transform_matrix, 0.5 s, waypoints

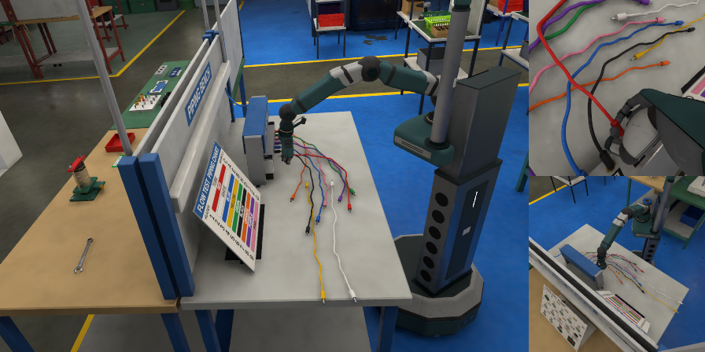R 424 555 54, 63 -8 -77, -71 33 -62, 2, tips 18 34 106, 19 57 108, 7 45 62. Base. Camera -871 1322 964, 74 -38 -55, -50 -86 -9
matrix: -0.304 -0.711 0.634 0.424 -0.940 0.330 -0.080 0.555 -0.152 -0.620 -0.769 0.054; gripper: 0.002; thumb: 0.018 0.034 0.106; index: 0.019 0.057 0.108; middle: 0.007 0.045 0.062
base: 0.000 0.000 0.000

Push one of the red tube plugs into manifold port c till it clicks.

matrix: -0.304 -0.712 0.633 0.431 -0.941 0.330 -0.080 0.561 -0.152 -0.620 -0.770 0.055; gripper: 0.000; thumb: 0.019 0.042 0.103; index: 0.020 0.049 0.102; middle: 0.007 0.045 0.063
